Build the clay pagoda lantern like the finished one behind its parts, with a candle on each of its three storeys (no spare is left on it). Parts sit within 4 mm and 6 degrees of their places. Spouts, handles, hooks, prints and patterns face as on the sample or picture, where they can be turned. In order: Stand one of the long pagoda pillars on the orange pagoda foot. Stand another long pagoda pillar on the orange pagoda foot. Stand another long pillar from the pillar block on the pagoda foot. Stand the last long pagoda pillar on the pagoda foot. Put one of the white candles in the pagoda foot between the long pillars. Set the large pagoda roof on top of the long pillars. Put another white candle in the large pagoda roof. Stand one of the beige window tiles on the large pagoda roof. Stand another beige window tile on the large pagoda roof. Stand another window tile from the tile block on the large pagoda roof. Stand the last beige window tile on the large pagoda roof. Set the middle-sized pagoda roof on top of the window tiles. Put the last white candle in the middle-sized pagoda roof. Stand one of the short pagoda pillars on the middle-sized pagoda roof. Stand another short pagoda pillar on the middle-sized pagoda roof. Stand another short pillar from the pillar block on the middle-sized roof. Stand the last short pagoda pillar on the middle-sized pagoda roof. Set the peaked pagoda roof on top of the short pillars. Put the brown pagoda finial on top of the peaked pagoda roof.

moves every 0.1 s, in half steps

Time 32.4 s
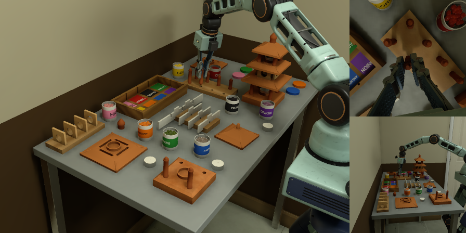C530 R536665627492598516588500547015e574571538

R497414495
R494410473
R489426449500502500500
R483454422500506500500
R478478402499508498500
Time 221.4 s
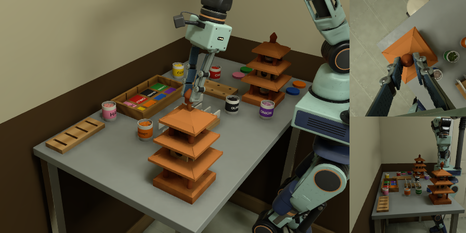C530 R515611476478596486445500583025e591536548

R501506502
R500508500
R498510501
R500510500
R500510500
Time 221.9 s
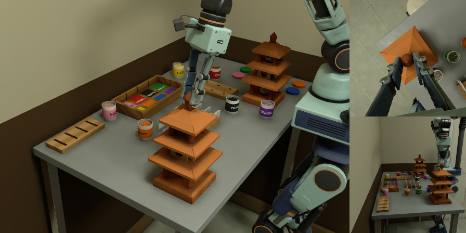C530 R515613476478597486445500583025e590536549

R500510500
R500510500
R500510500
R500510500
R500508500
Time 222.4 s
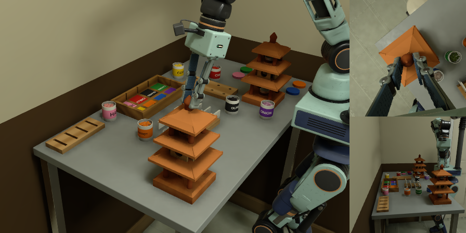C530 R515616476478596485445500583025e590537549

R500506500
hold
R499500498500500500500
R500500500
hold
hold
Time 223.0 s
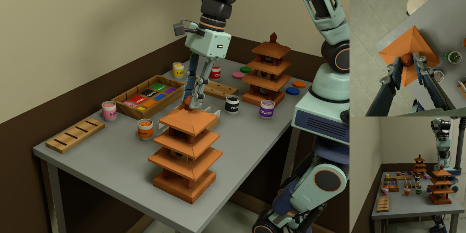C530 R515616476478596485445500583025e590537549

hold
hold
R500500500502500499515
hold
hold
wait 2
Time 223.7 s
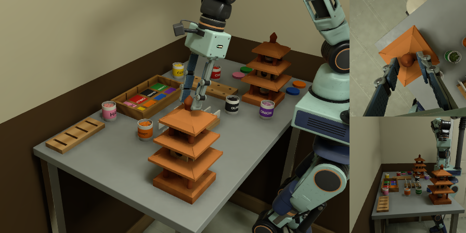C530 R515616476478597486445500583040e590537548

hold
R500486500
R501468502
R511448507
R526436517499500498540
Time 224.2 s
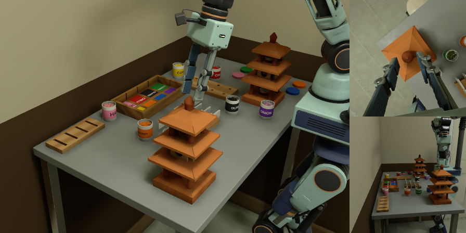C530 R516608477478597486445500583040e592535549

R550434531500500500540
R567444540500500500540
R567456540500500500540
R554468534500500500535
R536478523
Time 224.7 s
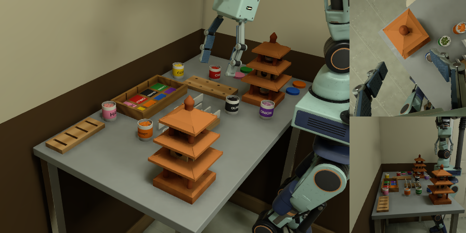C530 R532595486477596485445500583100e613526553

R521486513501500497500
R510496506
hold
hold
hold
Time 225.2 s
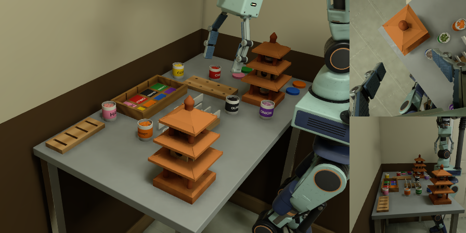C530 R534594487479597485445500583101e617524552

hold
hold
hold
hold
hold
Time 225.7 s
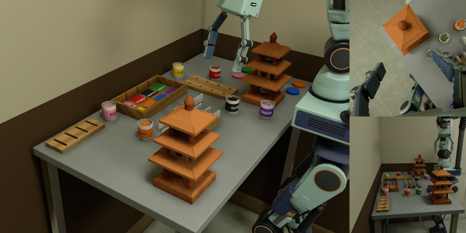C530 R534594487479597486445500583101e617525552

done
